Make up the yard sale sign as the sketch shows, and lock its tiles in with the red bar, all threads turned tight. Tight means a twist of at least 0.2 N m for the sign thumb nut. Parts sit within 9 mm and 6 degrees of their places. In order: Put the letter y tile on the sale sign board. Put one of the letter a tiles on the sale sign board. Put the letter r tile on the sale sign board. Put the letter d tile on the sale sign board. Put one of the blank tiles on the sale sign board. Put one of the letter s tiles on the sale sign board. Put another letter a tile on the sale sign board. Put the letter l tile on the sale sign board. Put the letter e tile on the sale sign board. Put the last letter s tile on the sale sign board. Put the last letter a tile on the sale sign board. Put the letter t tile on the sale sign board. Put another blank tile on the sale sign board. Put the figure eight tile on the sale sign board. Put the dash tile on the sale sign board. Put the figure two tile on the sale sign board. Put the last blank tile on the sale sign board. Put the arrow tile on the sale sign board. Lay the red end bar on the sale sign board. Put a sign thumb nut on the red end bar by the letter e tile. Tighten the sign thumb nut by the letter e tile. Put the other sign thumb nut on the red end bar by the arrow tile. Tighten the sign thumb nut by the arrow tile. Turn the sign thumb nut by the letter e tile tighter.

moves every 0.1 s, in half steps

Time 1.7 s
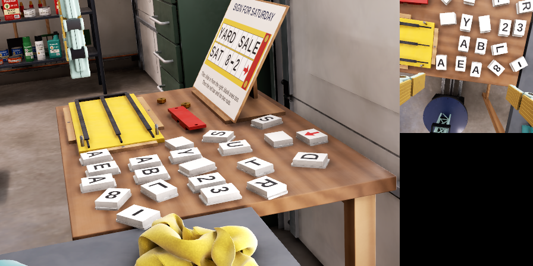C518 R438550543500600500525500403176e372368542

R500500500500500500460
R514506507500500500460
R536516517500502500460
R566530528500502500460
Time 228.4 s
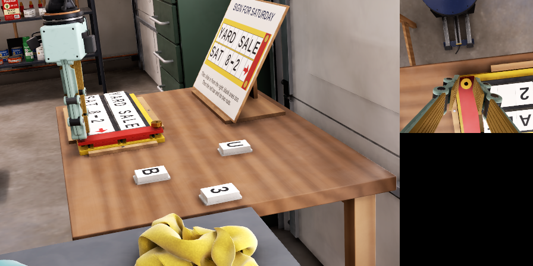C518 R424593591500600500500500600034e384398576

hold
hold
hold
hold
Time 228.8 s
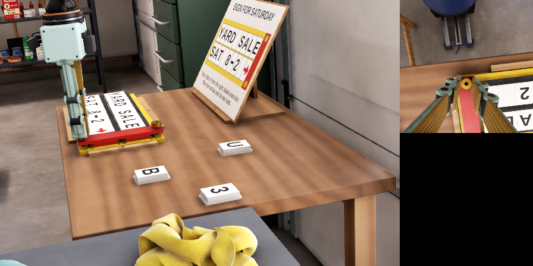C518 R424593590500600500501500600025e384398576

R500500500500506500500
R500500500500534500500
R501500502500564500500
R501500502500578500500
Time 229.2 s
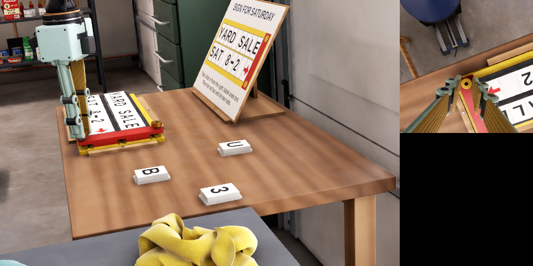C518 R424593590500600500533500594025e384398576

R500500500500580500500
R500500500500582500500
R500500500500582500500
R501500502500580500500
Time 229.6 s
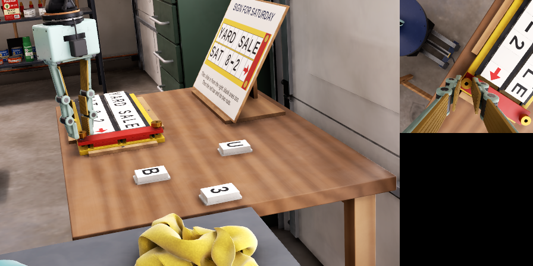C518 R424593590500600500582500558025e384398576

R500500500500580500500
R500500500500580500500
R500500500503580500500
R500500500502582499500
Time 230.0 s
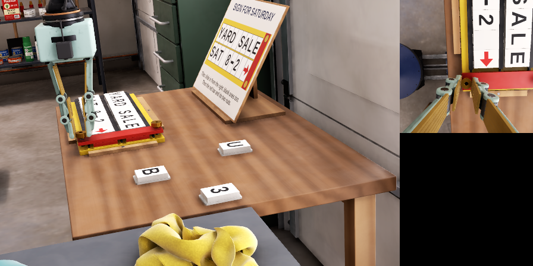C518 R424593590500600501600500500025e384398576

R500500500500582500500
R501500502498580501500
R500500500500580500500
R500500500500580500500
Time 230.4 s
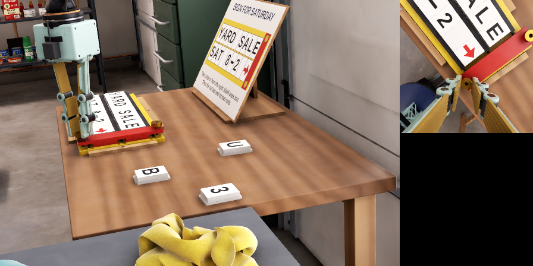C518 R424593590500600499582500442025e384398576

R500500500500580500500
R500500500500580500500
R500500500502580499500
R500500500500580500500
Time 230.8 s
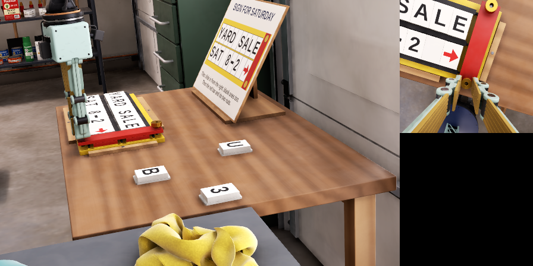C518 R424593590500600500533500406025e384398576

R500500500500580500500
R500500500500582500500
R500500500500580500500
R500500500500580500500
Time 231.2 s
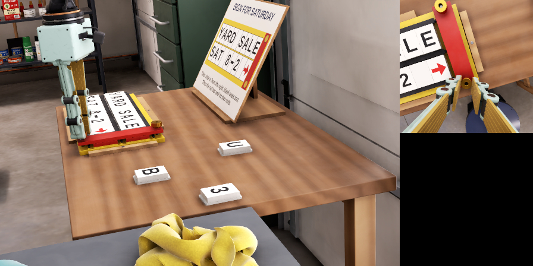C518 R424593590500600500473500404025e384398576

R500500500501580502500
R500500500500582500500
R500500500500582500500
R500500500500580500500
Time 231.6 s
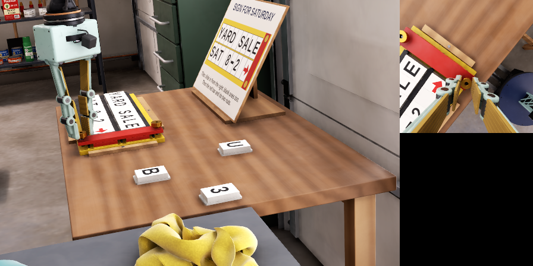C518 R424593590500600500422499437025e384398576

R500500500500580500500
R500500500500582500500
R500500500499580498500
R500500500500580500500
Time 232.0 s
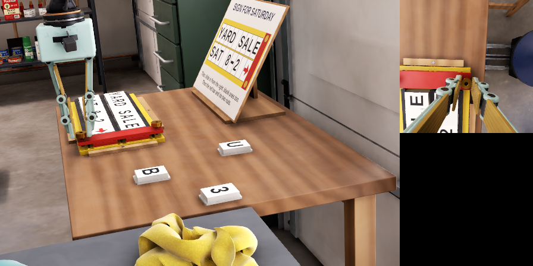C518 R424593590500600499400500493025e384398576

R500500500503582500500
R500500500502582499500
R500500500497580500500
R501500502498580501500
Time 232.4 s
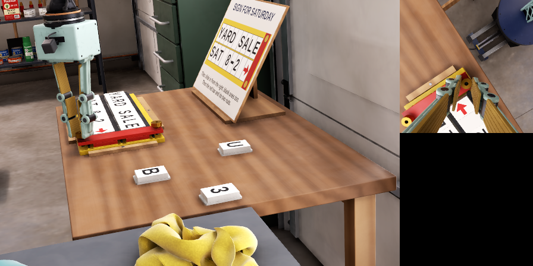C518 R424593590499600499415500552025e384398576

R500500503502580499500
R500500500503580497500
R501500502500560500500
R501500502500528503500
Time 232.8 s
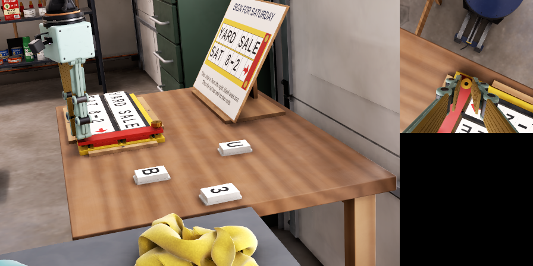C518 R424593590499600500450500587025e384398576

R500500503500506500500
hold
hold
hold
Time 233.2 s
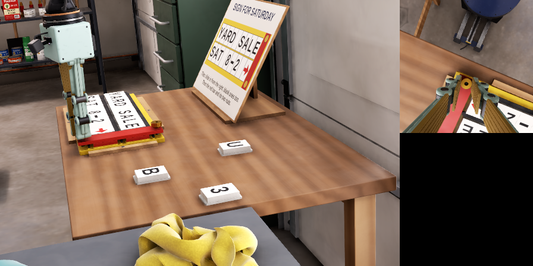C518 R424593590500600500451500587025e384398576

R500500500500500500510
R500500500502500499509
hold
hold
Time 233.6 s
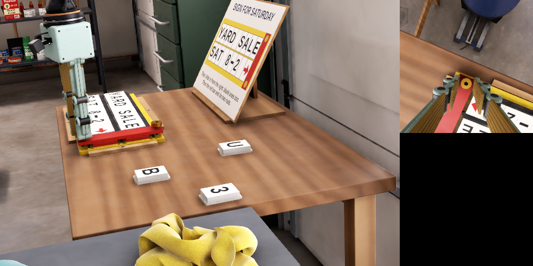C518 R424593591500600500451500587034e384398576

hold
R500500500500478500500
R500500500500444500500
R500500500500424500500
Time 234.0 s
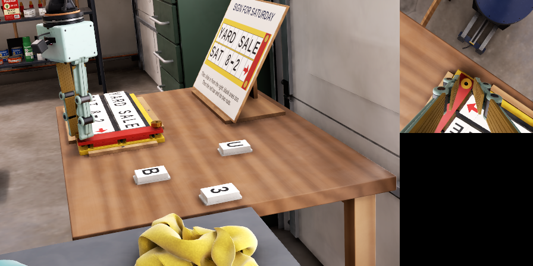C518 R424593591500600500429500571034e384398576

R500500500500420500500
R500500500500420500500
R500500500500418500500
R500500500500418500500
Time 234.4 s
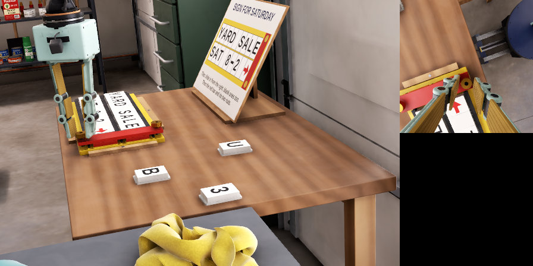C518 R424593591500600500401500516034e384398576

R500500500500420500500
R500500500500420500500
R500500500500420500500
R500500500500420500500
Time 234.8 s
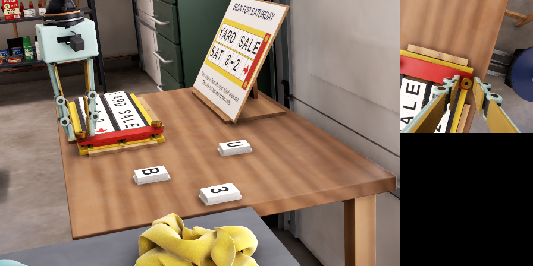C518 R424593591500600500410500457034e384398576

R500500500500420500500
R500500500500418500500
R500500500500418500500
R500500500500420500500
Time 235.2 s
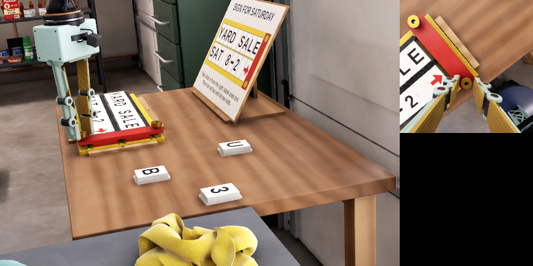C518 R424593591500600500452500412034e384398576

R500500500500420500500
R500500500499420498500
R500500500499420498500
R500500500500420500500
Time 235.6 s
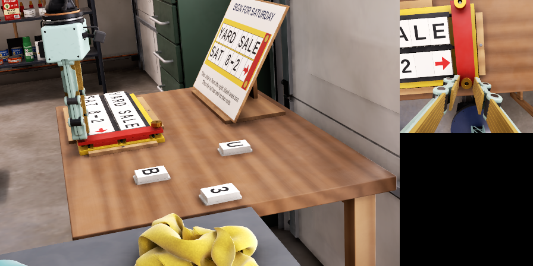C518 R424593591500600500511500401034e384398576

R500500500500420500500
R500500500500420500500
R500500500500420500500
R500500500500420500500
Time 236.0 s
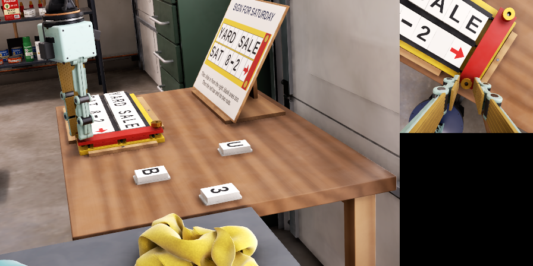C518 R424593590500600500566500425034e384398576

R500500500500420500500
R500500500500418500500
R500500500500418500500
R500500500500420500500
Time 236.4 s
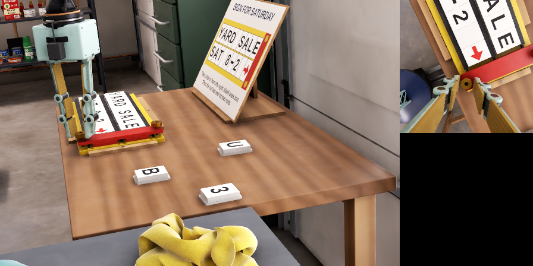C518 R424593591500600500597500478034e384398576

R500500500499420498500
R500500500499420498500
R500500500500420500500
R500500500500420500500
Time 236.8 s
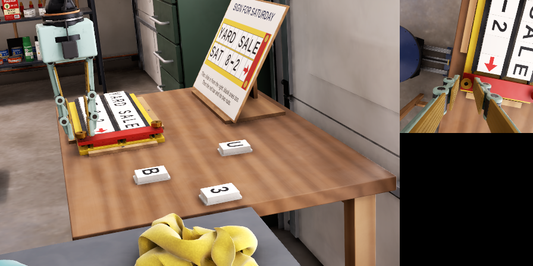C518 R424593590500600500593500538034e384398576

R500500500500420500500
R500500500500420500500
R502500499500418500500
R500500500500420500500
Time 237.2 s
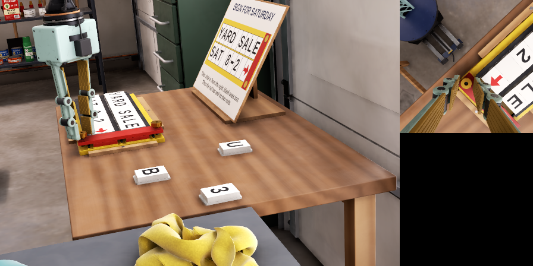C518 R424593590500600500553500585034e384398576

R500500500500420500500
R500500500500420500500
R500500500500430500500
R500500500500460500500
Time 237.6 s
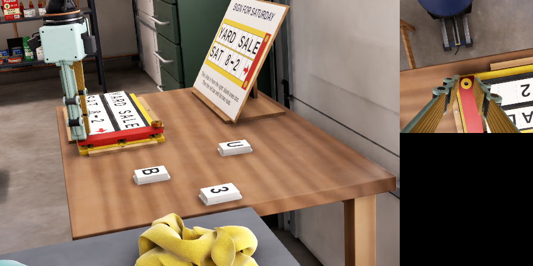C518 R424593590500600500502500600034e384398576

hold
hold
R500500500500500500466
R500500500500500500500
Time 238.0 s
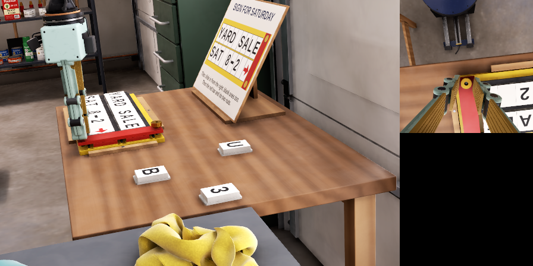C518 R424593590500600500500500600028e384398576

hold
hold
R500500500500502500500
R500500500500526500500
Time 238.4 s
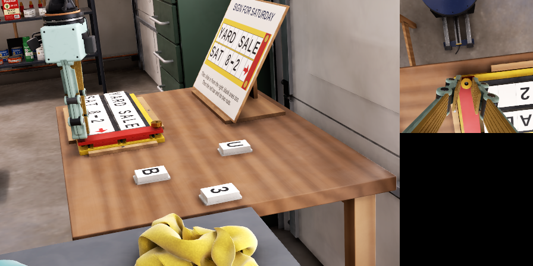C518 R424593590500600500503500600025e384398576

R500500500500558500500
R500500500500576500500
R498500501500580500500
R498500501500580500500
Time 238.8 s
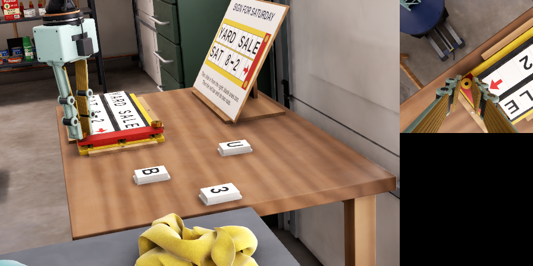C518 R424593590500600500556500583025e384398576

R500500500500580500500
R500500500500580500500
R501500502500580500500
R501500502500580500500
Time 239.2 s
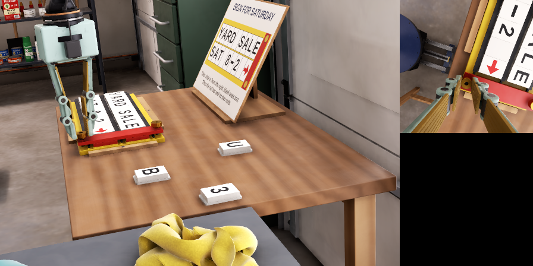C518 R424593590501600499594500535025e384398577

R501500502503582500500
R501500502503582500500
R501500502500580500500
R501500502497580500500
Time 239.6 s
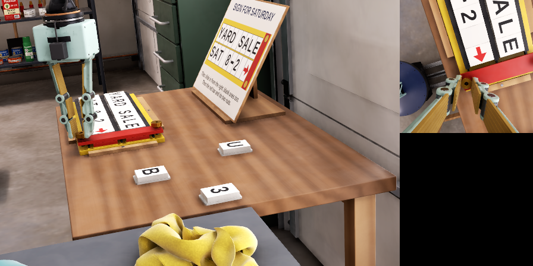C518 R424593590500600499597500475025e384398576

R501500502500580500500
R501500502504580499500
R501500502503582497500
R501500502500582500500
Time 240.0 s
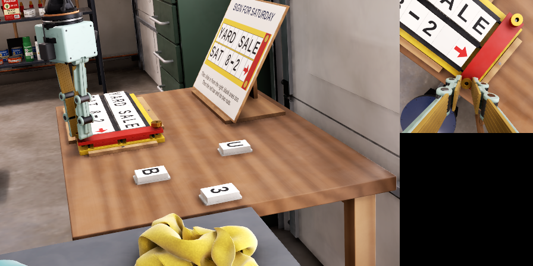C518 R424593590501600500564500423025e384398576

R501500502498580501500
R501500502500580500500
R501500502500580497500
R501500502502580499500
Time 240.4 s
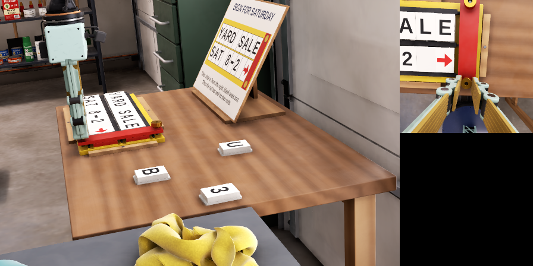C518 R424593590500600500508500400025e384398576

R501500502500580500500
R500500500500580500500
R500500500500582500500
R500500500500582500500
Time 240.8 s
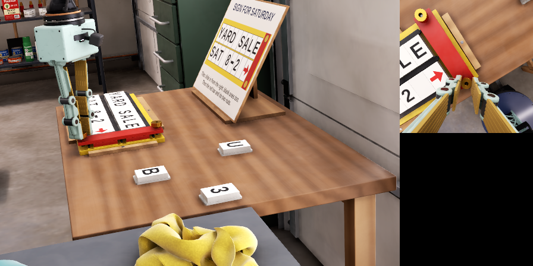C518 R424593590500600499449499414025e384399576

R500500500500580500500
R500500500500580500500
R500500500500580500500
R500500500500582500500
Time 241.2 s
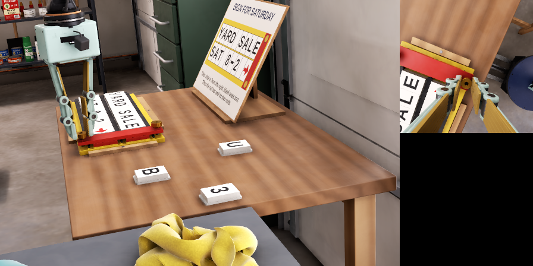C518 R424593591499600500409499459025e385399576

R500500500500582500500
R500500500500580500500
R500500500500580500500
R500500500500580500500
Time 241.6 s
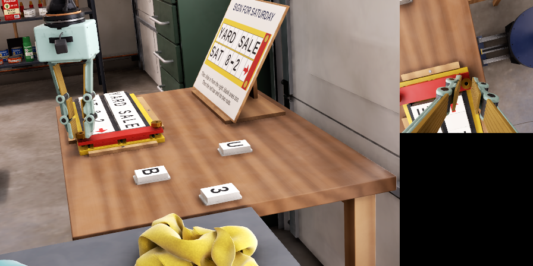C518 R424593590499600500402499520025e385399576

R500500500500580500500
R500500500500582500500
R500500500500582500500
R500500500500580500500
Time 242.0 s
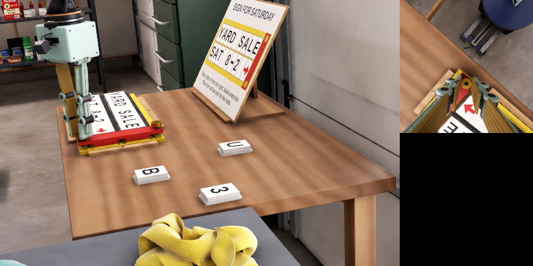C518 R424593590500600500432499573025e385399576

R500500500500566500500
R500500500500536500500
hold
hold
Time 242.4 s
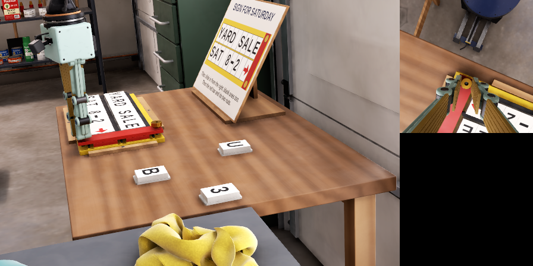C518 R424593590500600501450499587025e385399576

R500500500500500500510
R500500500500500500509
hold
hold
R500500500500498500500
